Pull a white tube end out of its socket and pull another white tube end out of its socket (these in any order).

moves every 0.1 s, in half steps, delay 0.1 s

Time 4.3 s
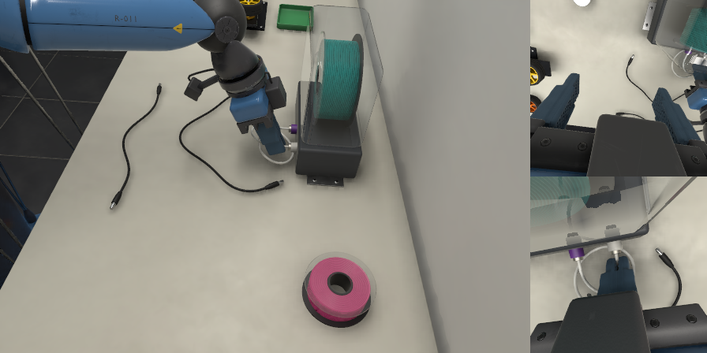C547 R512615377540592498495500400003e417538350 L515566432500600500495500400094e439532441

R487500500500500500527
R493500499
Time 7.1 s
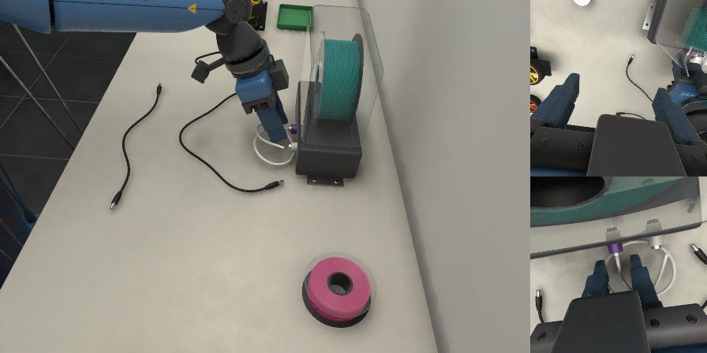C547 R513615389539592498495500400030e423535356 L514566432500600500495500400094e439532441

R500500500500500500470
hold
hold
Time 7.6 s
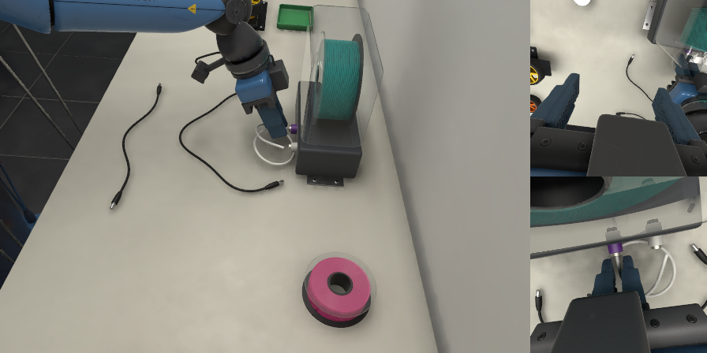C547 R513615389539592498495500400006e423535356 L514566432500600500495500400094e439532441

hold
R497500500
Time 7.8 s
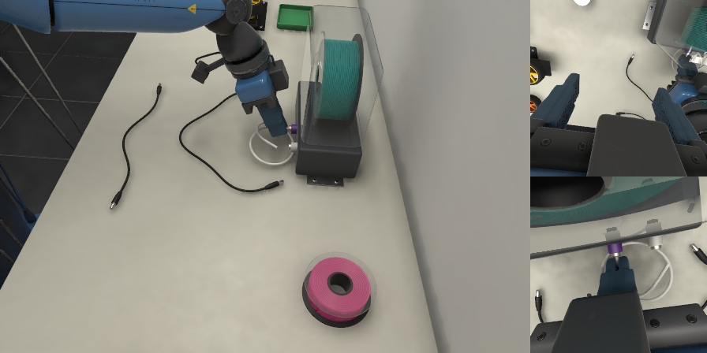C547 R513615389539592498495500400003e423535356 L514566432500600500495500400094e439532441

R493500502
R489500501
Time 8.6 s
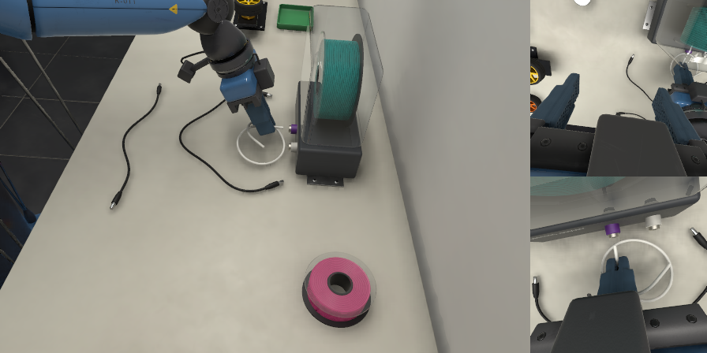C547 R507615389542591498495500400003e417537354 L514566432500600500495500400094e439532441

R482508501499500479500
R486508499499500479500
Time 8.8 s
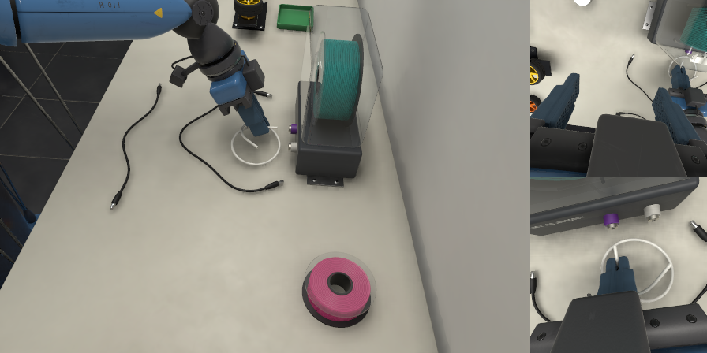C547 R505616389548588498495500400003e413539352 L514566432500600500495500400094e439532441

R490506500499500482500
R494504501498500486521
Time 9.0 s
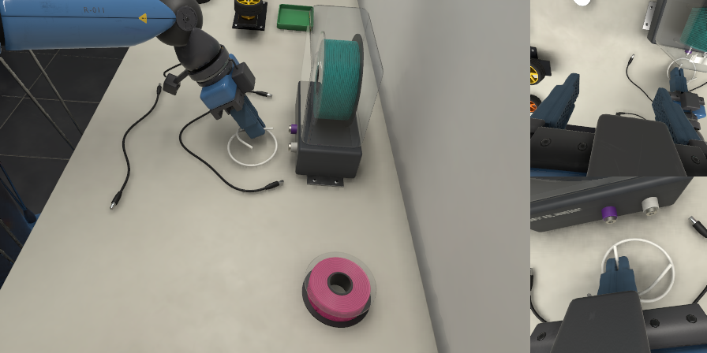C547 R503617389554584497495500400003e409540351 L514566432500600500495500400094e439532441

R499504502499500492500
hold
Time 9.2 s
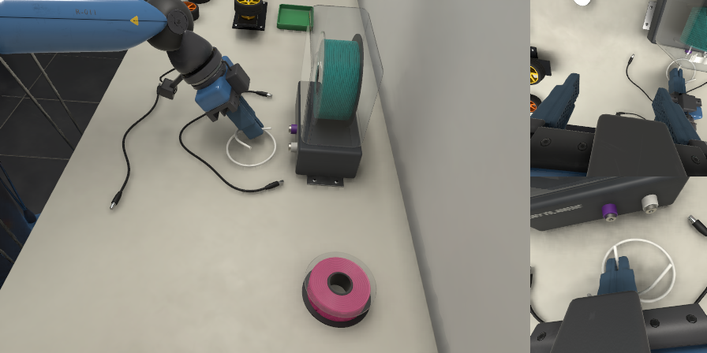C547 R503617390558581497495500400003e407540350 L514566432500600500495500400094e439532441

hold
hold
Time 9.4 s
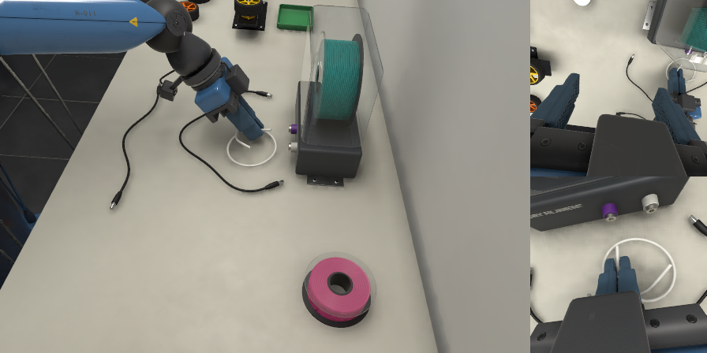C547 R503618390559581497495500400013e407540350 L514566432500600500495500400094e439532441

hold
hold
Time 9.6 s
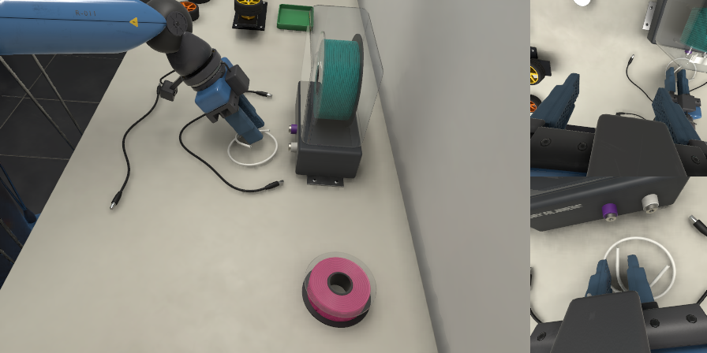C547 R503618390559581497495500400024e407540350 L514566432500600500495500400094e439532441

hold
hold
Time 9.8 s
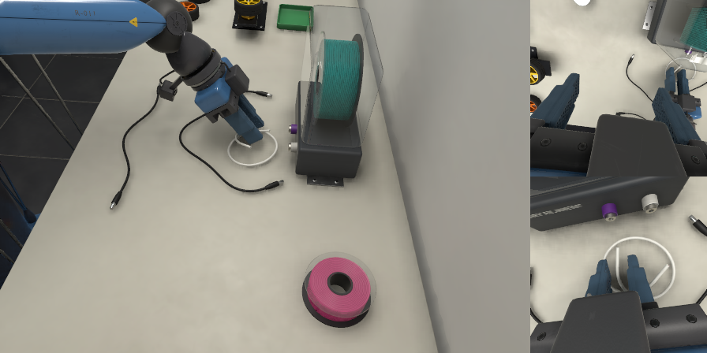C547 R503618390559581497495500400024e407540350 L514566432500600500495500400094e439532441

R496488499500500503500
R490476500501500506540
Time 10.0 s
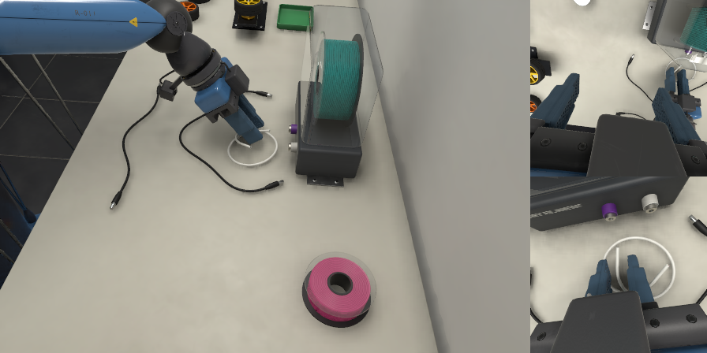C547 R503617390558581497495500400024e407540350 L514566432500600500495500400094e439532441

R479460501501500508540
R470446502502500514540
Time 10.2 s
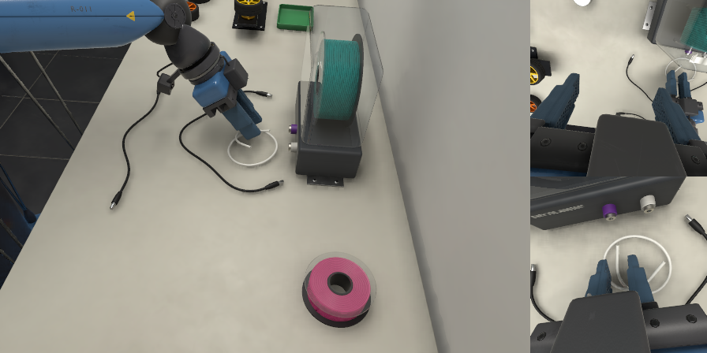C547 R501614389556583497495500400024e406541349 L515566432500600500495500400094e439532441

R468442502500500516540
R468442502500500516540
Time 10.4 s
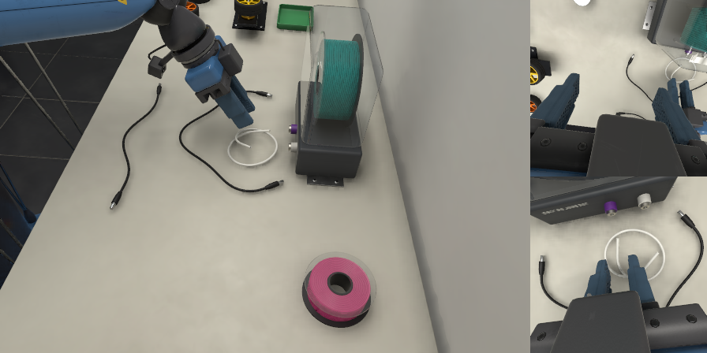C547 R498608390551586498495500400032e403541348 L514566432500600500495500400094e439532441

R468448502500500516540
R470454502500500513540
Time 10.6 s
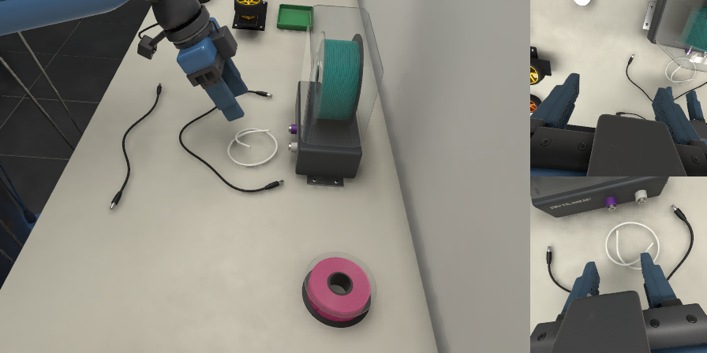C547 R494601390546589498495500400061e401542347 L514566432500600500495500400094e439532441

R476462501499500512500
R482470501500500510500
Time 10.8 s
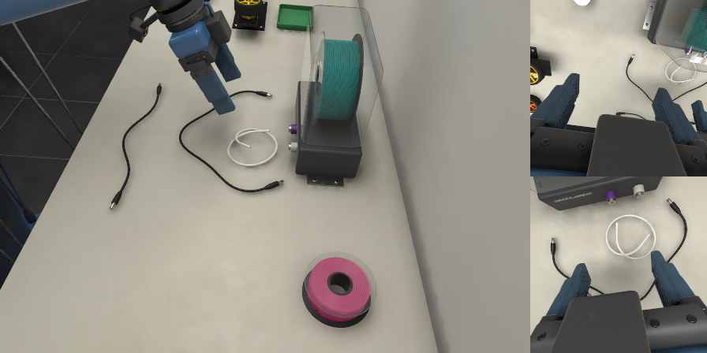C547 R491597390542591498495500400085e400542346 L514566432500600500495500400094e439532441

R490482500
hold
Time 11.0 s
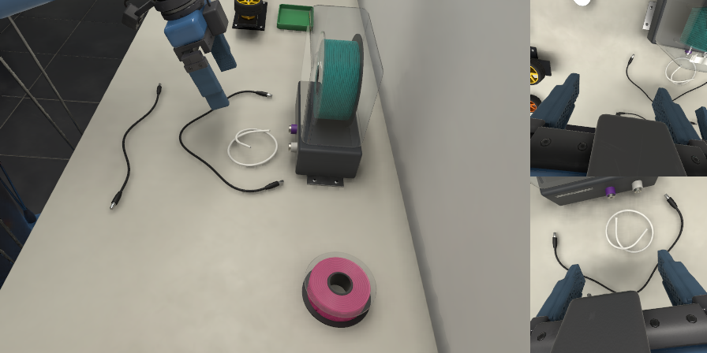C547 R489594390539592498495500400094e400542346 L514566432500600500495500400094e439532441

hold
hold
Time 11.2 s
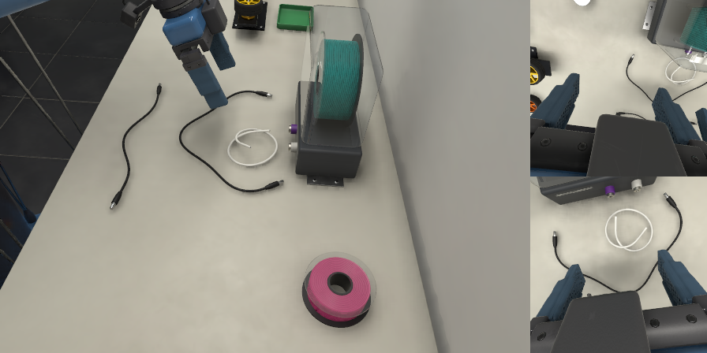C547 R489594390539592498495500400094e400542346 L514566432500600500495500400094e439532441

hold
hold
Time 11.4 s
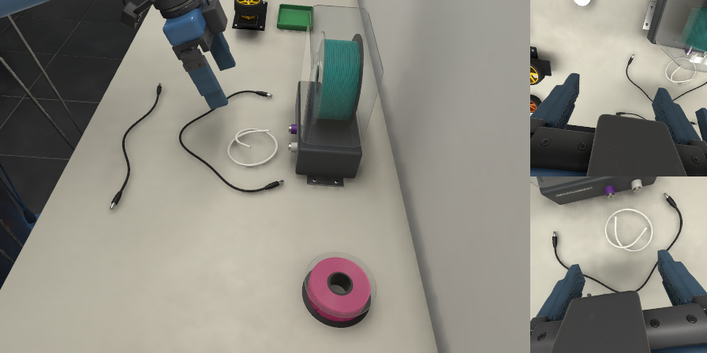C547 R489594390539592498495500400094e400542346 L514566432500600500495500400094e439532441

hold
hold
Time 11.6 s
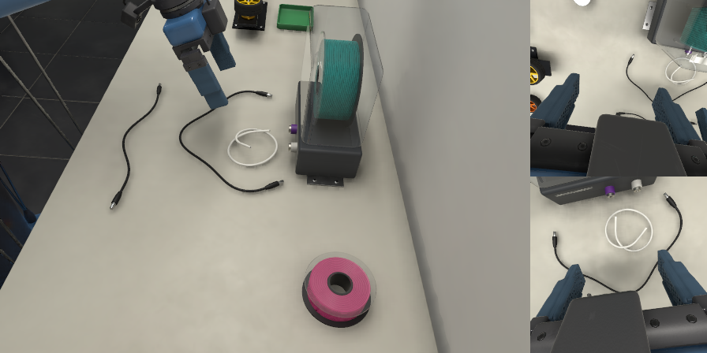C547 R489594390539592498495500400094e400542346 L514566432500600500495500400094e439532441

hold
hold
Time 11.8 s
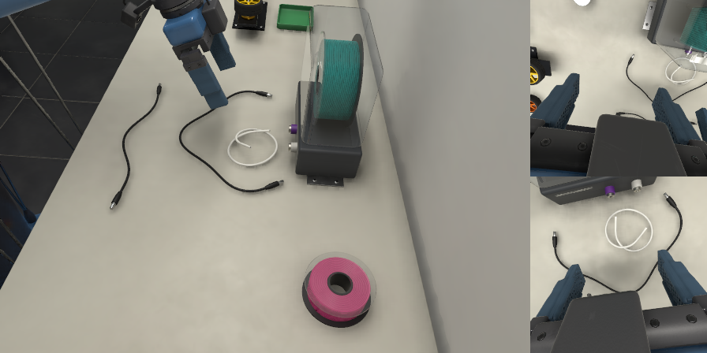C547 R489594390539592498495500400094e400542346 L514566432500600500495500400094e439532441

done
